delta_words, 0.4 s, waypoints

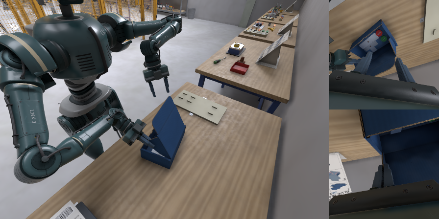R -30 565 392, 82 46 -35, 39 0 92, 2. L 1 426 600, 27 94 -22, 93 -19 32, 60. Base. Camera 697, 3 67 74, 100 -5 0

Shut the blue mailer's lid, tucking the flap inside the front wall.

R near 1 tipaway 0 close 2 L right 10 up 30 near 20 tipaway 7 cw 15 tipleft 2 B500500500
